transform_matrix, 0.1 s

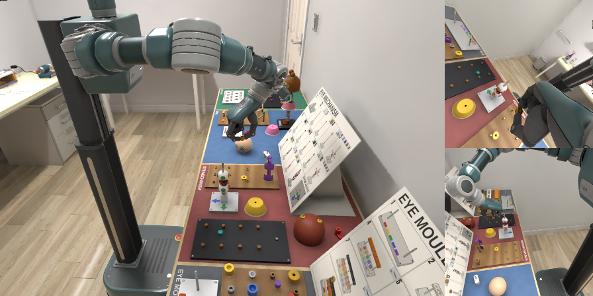R 460 -122 186, 0 0 -100, -90 -43 0, 4, tips 18 33 107, 18 59 108, 7 45 62, -10 43 56, -22 42 51. Base. Camera 473 -872 615, -8 85 -52, 100 8 -4
matrix: 0.426 -0.905 0.003 0.460 -0.905 -0.426 -0.004 -0.122 0.005 -0.001 -1.000 0.186; gripper: 0.004; thumb: 0.018 0.033 0.107; index: 0.018 0.059 0.108; middle: 0.007 0.045 0.062; ring: -0.010 0.043 0.056; little: -0.022 0.042 0.051
base: 0.000 0.000 0.000

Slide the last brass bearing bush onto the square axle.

matrix: 0.450 -0.893 -0.005 0.429 -0.893 -0.450 -0.008 -0.162 0.005 0.008 -1.000 0.182; gripper: 0.000; thumb: 0.018 0.038 0.105; index: 0.019 0.054 0.105; little: -0.022 0.042 0.050
